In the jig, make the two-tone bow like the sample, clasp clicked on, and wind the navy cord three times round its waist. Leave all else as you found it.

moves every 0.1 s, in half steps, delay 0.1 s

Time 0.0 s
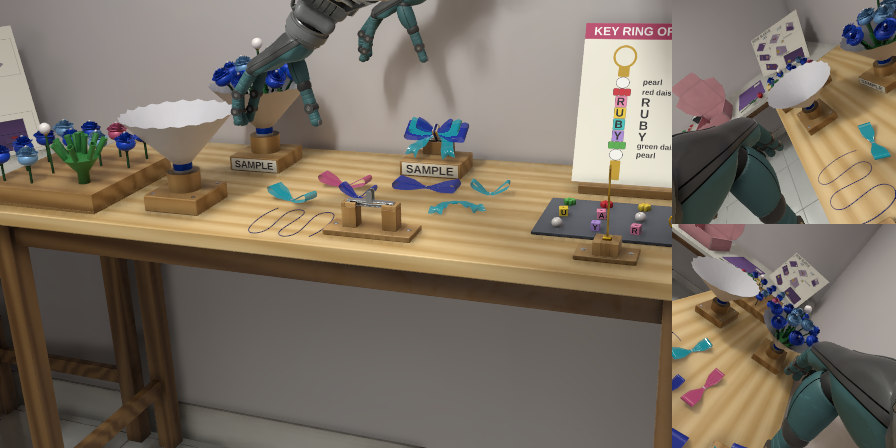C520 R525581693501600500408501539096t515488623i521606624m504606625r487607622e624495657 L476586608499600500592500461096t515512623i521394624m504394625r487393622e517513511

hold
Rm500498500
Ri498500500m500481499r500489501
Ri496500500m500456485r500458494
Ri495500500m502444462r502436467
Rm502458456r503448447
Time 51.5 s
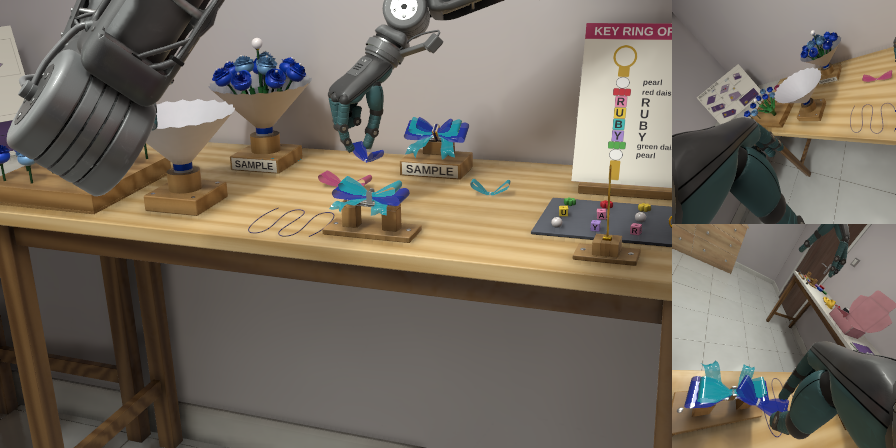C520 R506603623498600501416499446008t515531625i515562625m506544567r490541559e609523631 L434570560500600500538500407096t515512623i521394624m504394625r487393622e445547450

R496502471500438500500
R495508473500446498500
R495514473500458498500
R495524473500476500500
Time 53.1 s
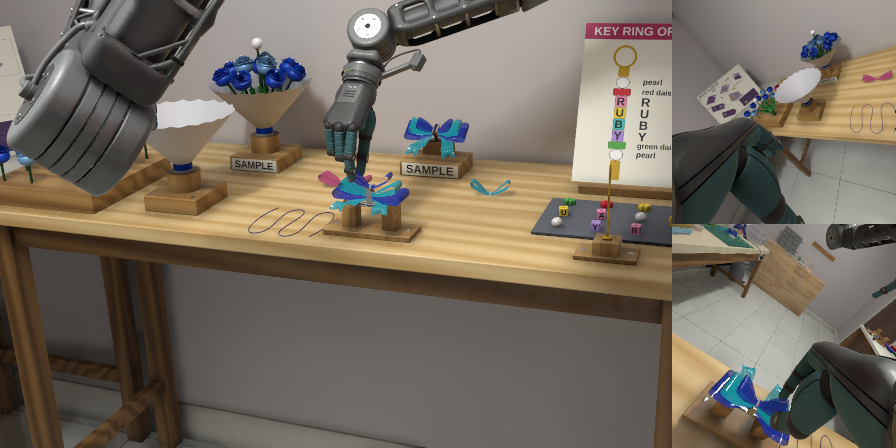C520 R504611612498600499455498411007t515531624i516563626m507544566r490542558e596533630 L434570560500600500538500407096t515512623i521394624m504394625r487393622e445547450

R500510500
hold
hold
hold
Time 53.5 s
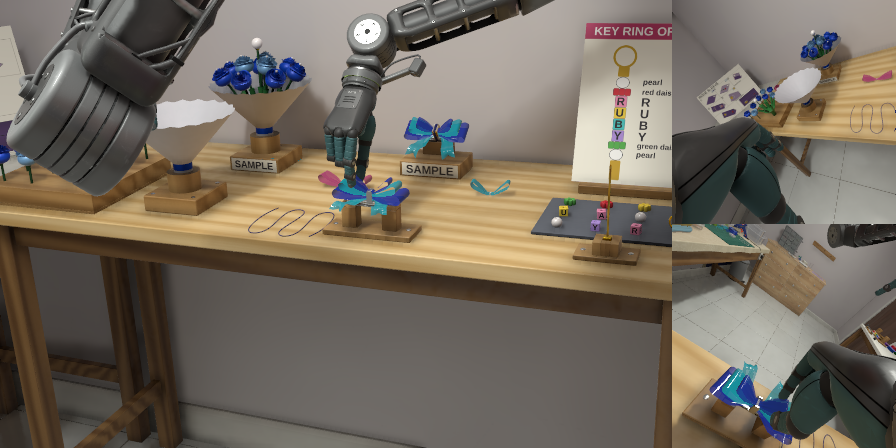C520 R504613612498600499455498410007t515531624i516563626m507544566r490542558e596534629 L434570560500600500538500407096t515512623i521394624m504394625r487393622e445547450

hold
Rt500503499i500497499
Rt500499500i500501500
Rt500497500i500503500
Rt500496500i500505500
Rt500492500i500508500m500500502r500499503
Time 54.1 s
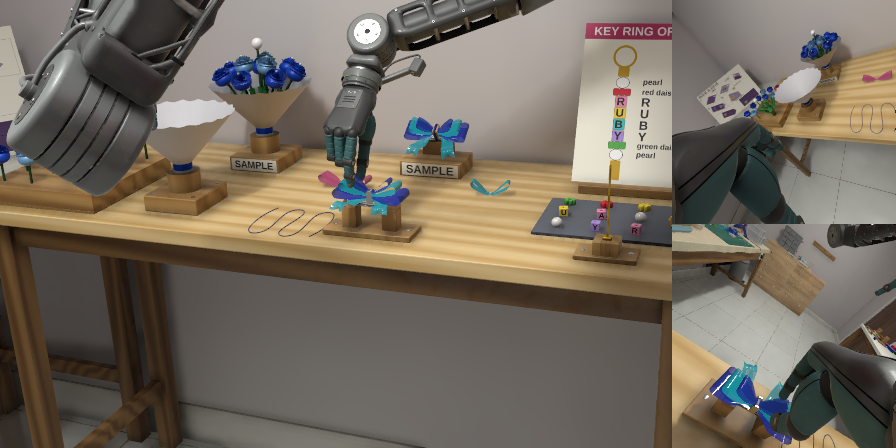C520 R504613612498600499455498410011t515529624i516565626m507544566r490542558e596534629 L434570560500600500538500407096t515512623i521394624m504394625r487393622e445547450

Rt500494500i499505500m500501504r500499505
Rm500499505r500499505
Rm500500505r500499504
Rm500500502r500499503
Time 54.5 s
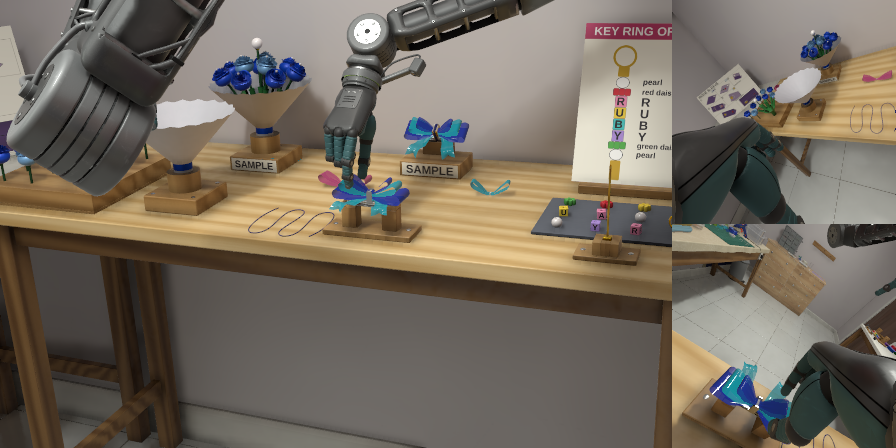C520 R504613612498600499455498410020t515523624i515571626m507543570r490541563e596534629 L434570560500600500538500407096t515512623i521394624m504394625r487393622e445547450

Rm500500502
Rm500500502
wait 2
R506476509500504500500t500498500i500502499
R518456522500506498500
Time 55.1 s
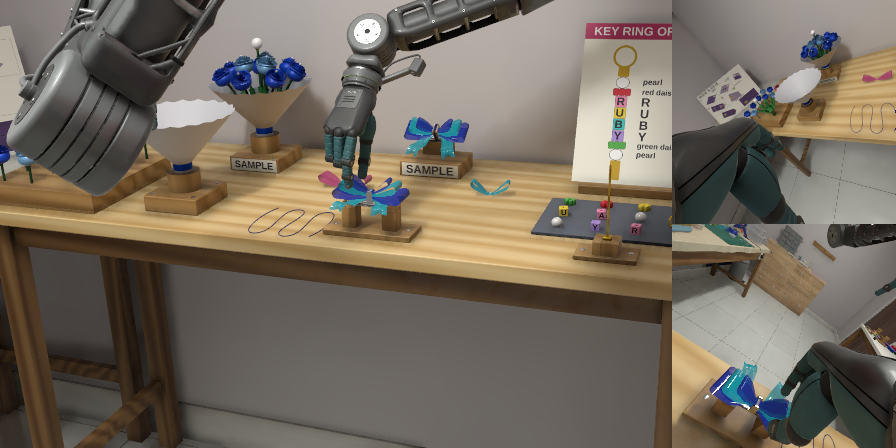C520 R504613612498600499455498410020t515523624i515571626m507543574r490540566e596534629 L434570560500600500538500407096t515512623i521394624m504394625r487393622e445547450

R537466548500512498500
R550492565500518498500
R551522563500520498500
R541544551500520498500
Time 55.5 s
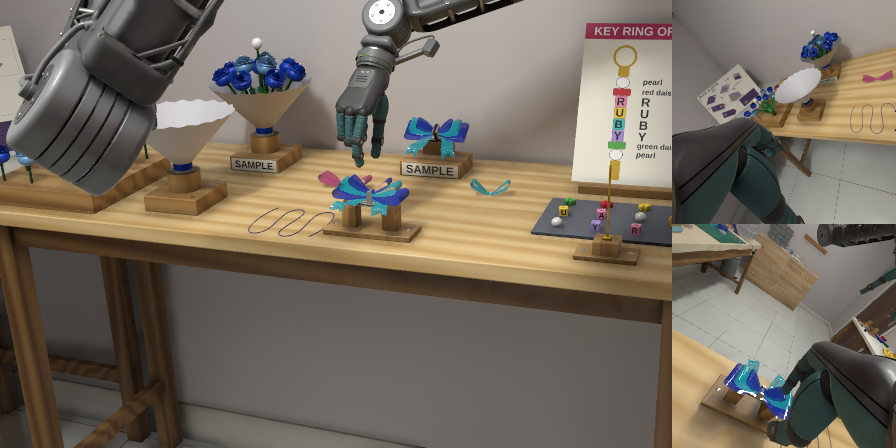C520 R511607621499600500448499415023t515521624i515573625m507544574r490540566e603527631 L434570560500600500538500407096t515512623i521394624m504394625r487393622e445547450

R526570532500520498500
R514582519502520500500
R507558507502512500500
hold
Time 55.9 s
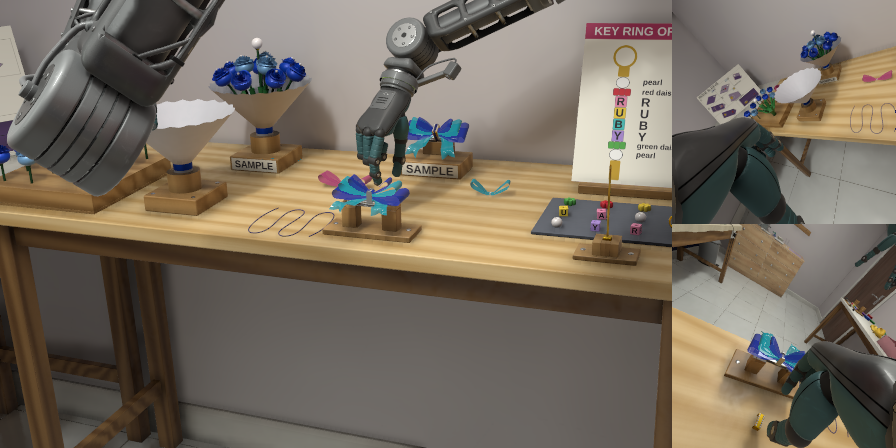C520 R517620629500600500436500424023t515521624i515573625m507544574r490540566e606530628 L434570560500600500538500407096t515512623i521394624m504394625r487393622e445547450

hold
hold
hold
hold
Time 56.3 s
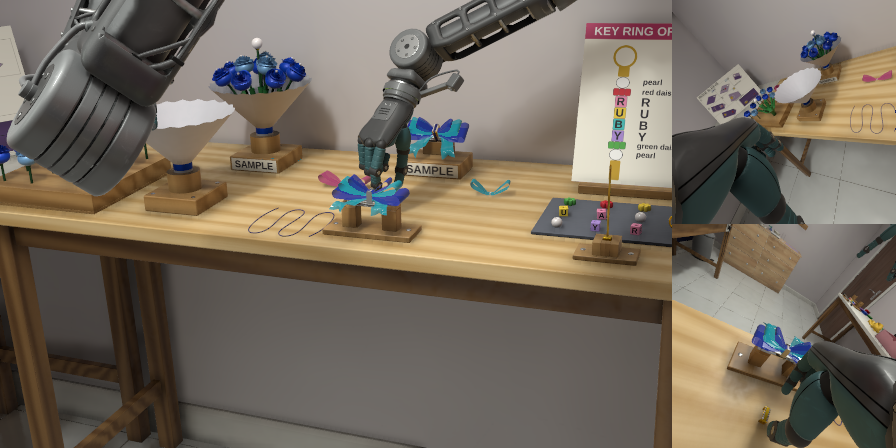C520 R518623629500600500434500425023t515521624i515573625m507544574r490540566e605531628 L434570560500600500538500407096t515512623i521394624m504394625r487393622e445547450

R499520496500494500500
R498538491498490500500e474520497
R496540491498490500500
R498530498
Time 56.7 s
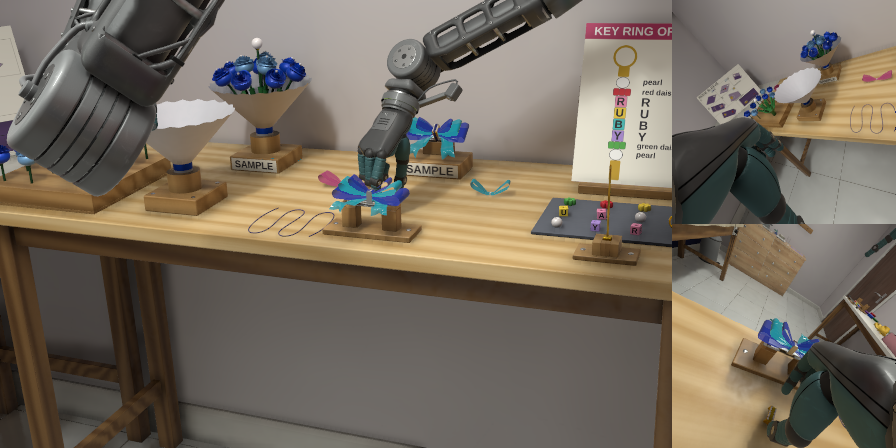C520 R517628628500600500438500422023t515521624i515573625m507544574r490540566e603533627 L434570560500600500538500407096t515512623i521394624m504394625r487393622e445547450

R502526498
R502522498
hold
R498504500
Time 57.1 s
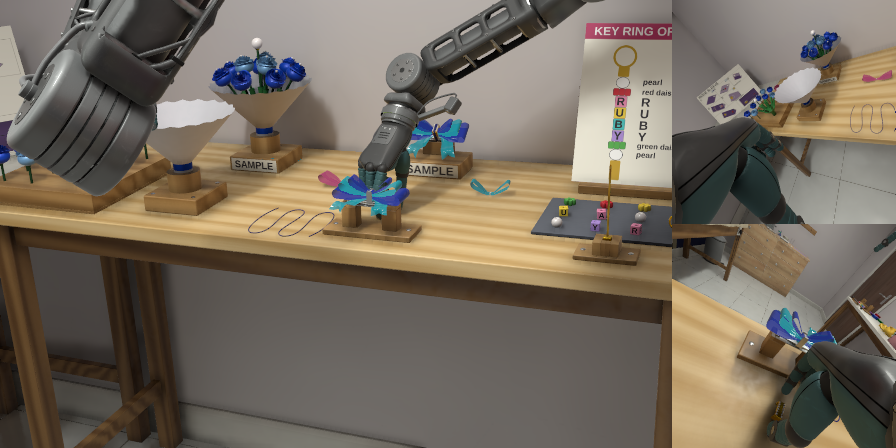C520 R517633628500600500439500421023t515521624i515573625m507544574r490540566e600536626 L434570560500600500538500407096t515512623i521394624m504394625r487393622e445547450

hold
hold
Rt500505500i500496500
hold
Rt500505500
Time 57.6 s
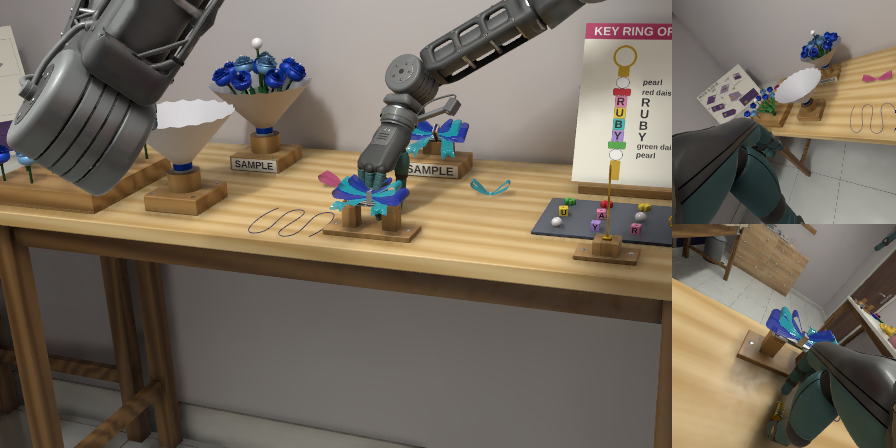C520 R517633628500600500439500421021t515522624i515572625m507544574r490540566e600536626 L434570560500600500538500407096t515512623i521394624m504394625r487393622e445547450

Rt500505500i500496500
hold
Rt500505500i500496500
Rt500505500i500496500
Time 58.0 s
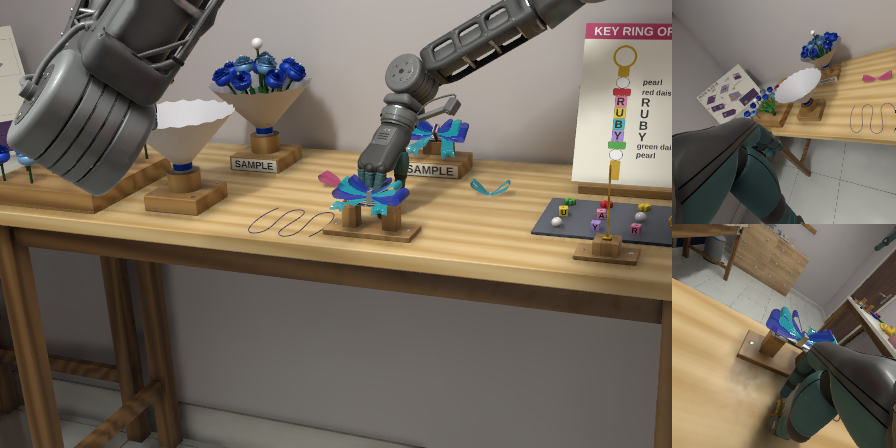C520 R517633628500600500439500421014t515527625i515567625m507544574r490540566e600536626 L434570560500600500538500407096t515512623i521394624m504394625r487393622e445547450

Rt500505500
Rt500505500i500496501
Rt500506499i500496500
Rt500506499i501495500
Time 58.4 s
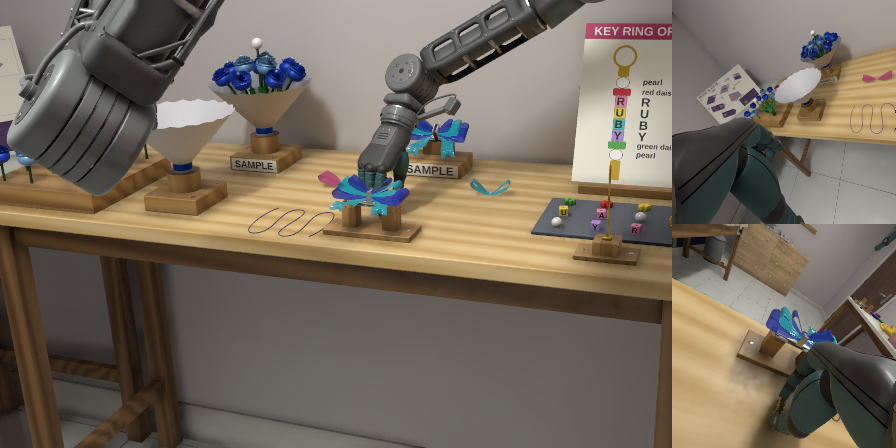C520 R517633628500600500439500421008t515531625i515564626m507544574r490540566e600536626 L434570560500600500538500407096t515512623i521394624m504394625r487393622e445547450

Ri501496499
Rt501508497i501492497m500500498r500500498
Rt501512496i502488496m500500497r500500497
Rm500500497
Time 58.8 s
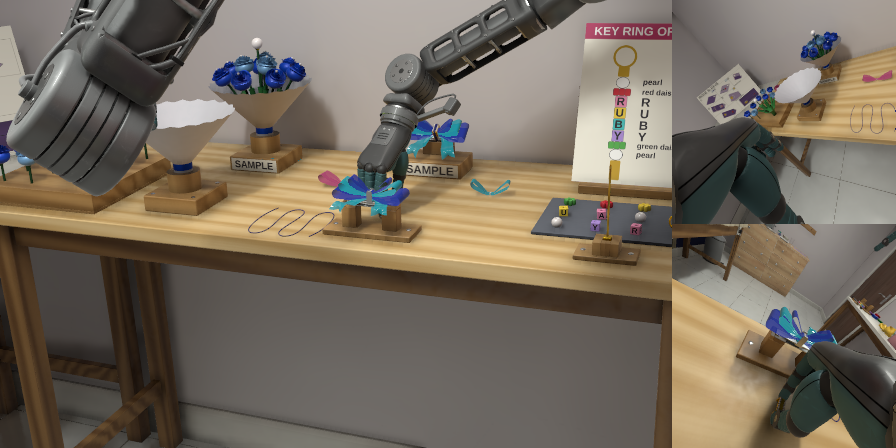C520 R517633628500600500439500421006t515532624i515563625m507544573r490540565e600536626 L434570560500600500538500407096t515512623i521394624m504394625r487393622e445547450

Rm500500497r500500497
Rm500500497r500500497
Rm500500497
Rm500500497r500500497
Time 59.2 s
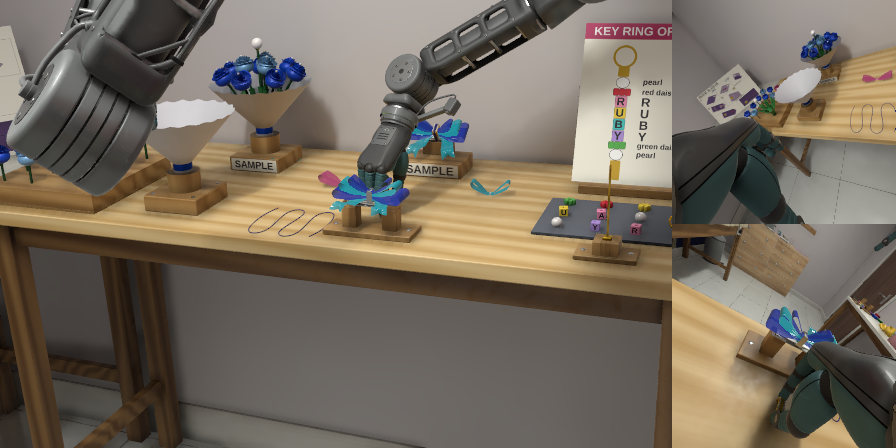C520 R517633628500600500439500421006t515533624i516563625m507544569r490540561e600536626 L434570560500600500538500407096t515512623i521394624m504394625r487393622e445547450

R502500500
R502492500m500500497r500501497
R500482500
R498470500m500500497
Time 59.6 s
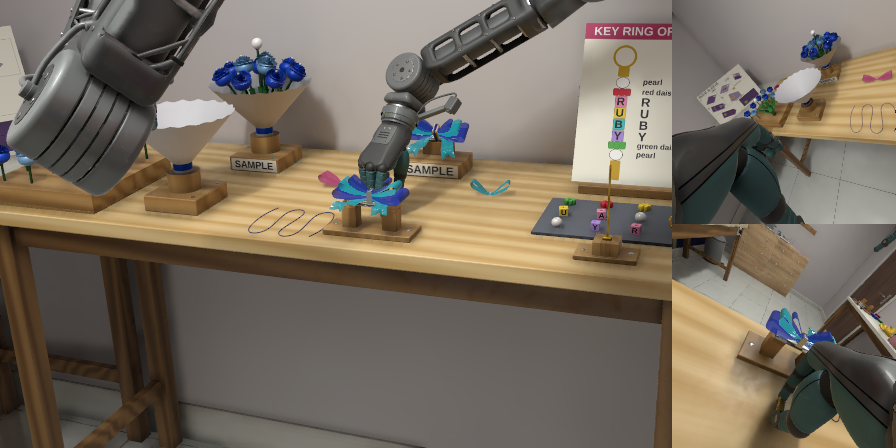C520 R517632628500600500439500421006t515533624i516563625m507544566r490541558e600536626 L434570560500600500538500407096t515512623i521394624m504394625r487393622e445547450

R498462500t502511497m500501498r500501499
R500454502
R500452502
R500468500m500500499r500501499
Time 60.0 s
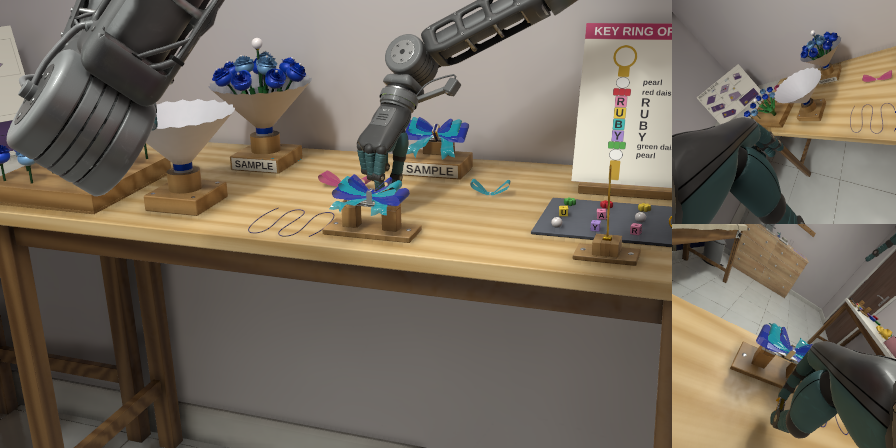C520 R517623628500600500439500421006t516533624i516562625m507545563r490542557e603532628 L434570560500600500538500407096t515512623i521394624m504394625r487393622e445547450

R500488500
hold
hold
R494460489500490500500
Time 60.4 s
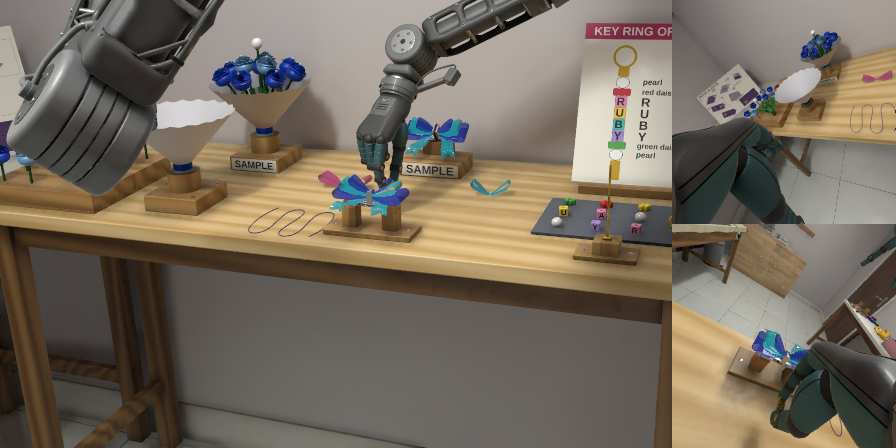C520 R517620628500600500439500421006t516533624i516562625m507545563r490543556e605530629 L434570560500600500538500407096t515512623i521394624m504394625r487393622e445547450

R489422473500480500500
R482420460500476500500
R478446447498476500500
R474480438498480500500
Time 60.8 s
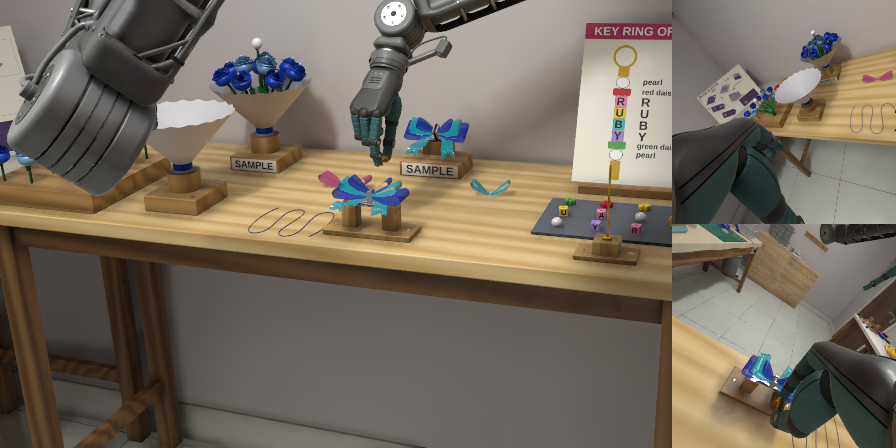C520 R514607622500600500450500413006t516533624i516562625m507545562r490543556e605526631 L434570560500600500538500407096t515512623i521394624m504394625r487393622e445547450

R475508442500486500500
R480526455e476520495
R487530471
R495520487
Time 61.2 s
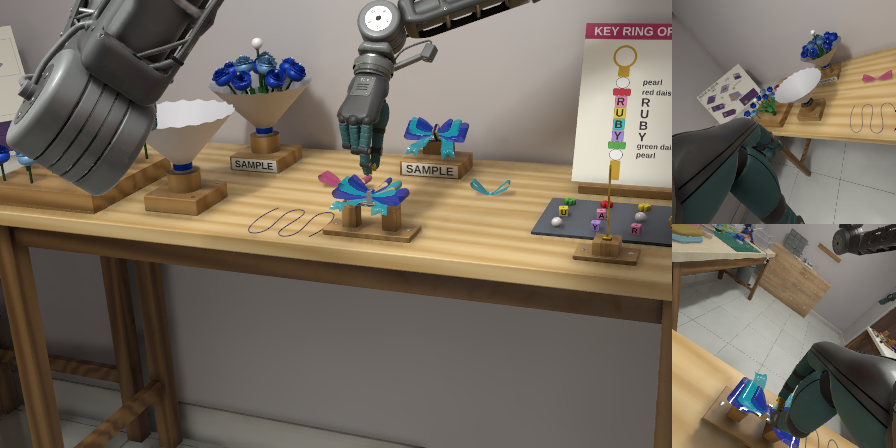C520 R510609611500600500458500409006t516533624i516562625m507545562r490543556e601530630 L434570560500600500538500407096t515512623i521394624m504394625r487393622e445547450

hold
hold
hold
hold
R502504502500498500500
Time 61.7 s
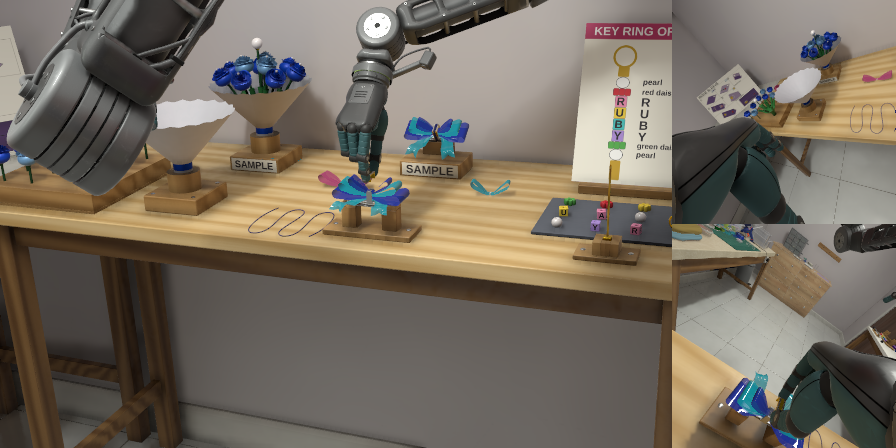C520 R509610610500600500458500409006t516533624i516562625m507545562r490543556e599531630 L434570560500600500538500407096t515512623i521394624m504394625r487393622e445547450

R502510502
R502512500
R500510500
R500512500
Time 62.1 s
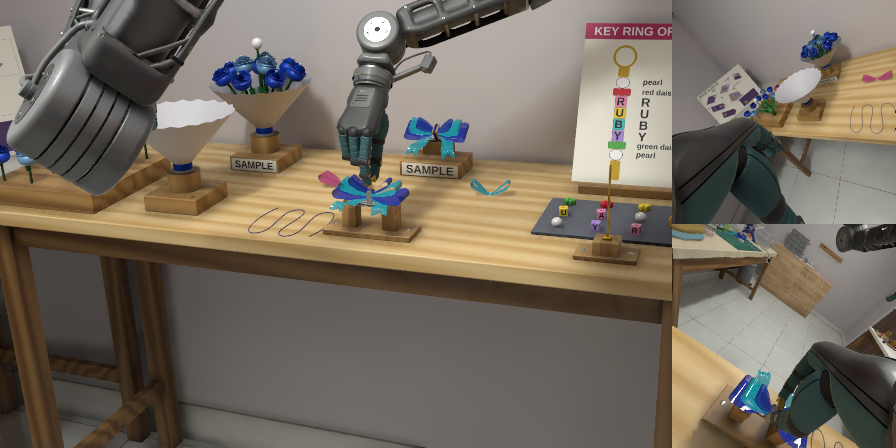C520 R510612610500600500459500409006t516533624i516562625m507545562r490543556e599532630 L434570560500600500538500407096t515512623i521394624m504394625r487393622e445547450

R500514500
R500516500
R500514500
R500508500
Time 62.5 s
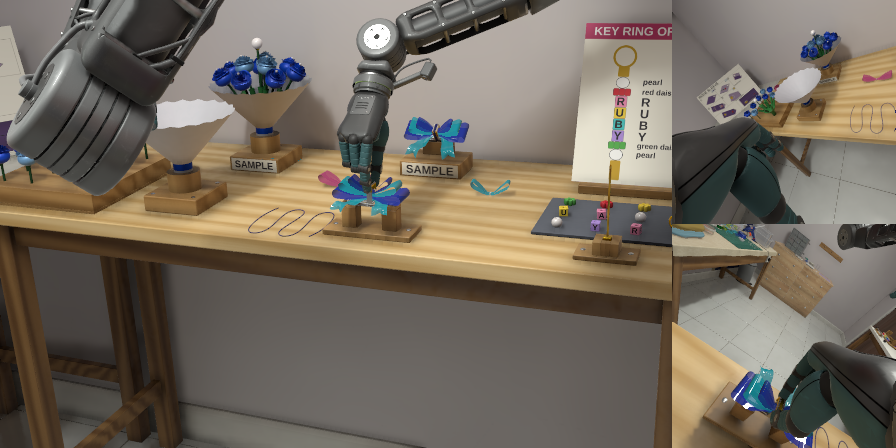C520 R510615610500600500459500409006t516533624i516562625m507545562r490543556e598533629 L434570560500600500538500407096t515512623i521394624m504394625r487393622e445547450

hold
hold
Rt501508498i501491498
Rt500503499i500497499
Rt500499500i500501500
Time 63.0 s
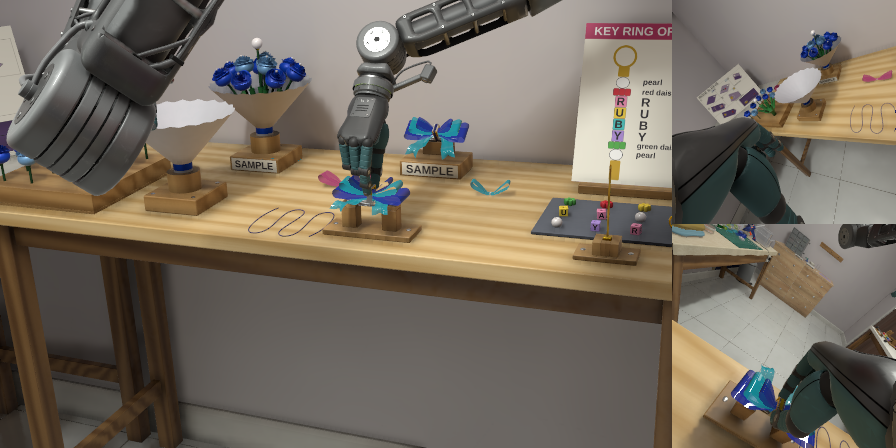C520 R510616610500600500459500409006t516533624i516563625m507545562r490543556e598533629 L434570560500600500538500407096t515512623i521394624m504394625r487393622e445547450

Rt500497500i500503500
Rt500495500i500505500
Rt500491500i500508500m500499505r500498504
Rt500493500i500505500m500498507r500497506
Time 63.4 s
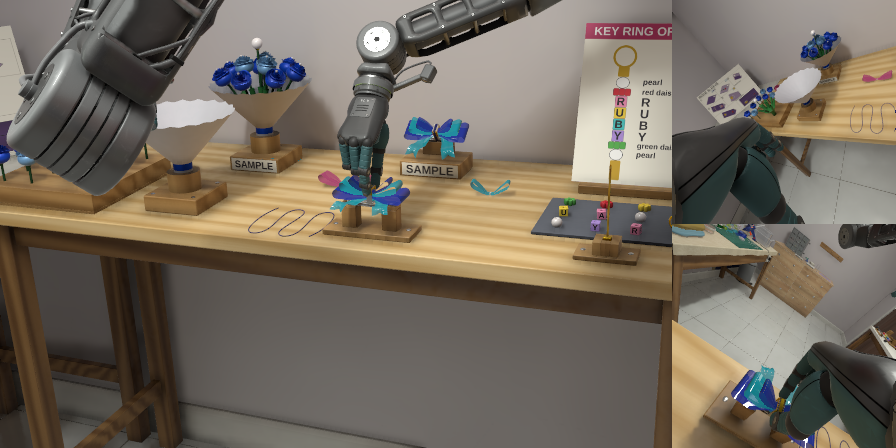C520 R510616610500600500459500409011t515530624i516566626m507545562r490543556e598533629 L434570560500600500538500407096t515512623i521394624m504394625r487393622e445547450

Rt500496500m499499509r500498508
Rm499500506
Rm500501504r500500504
Rm500500502
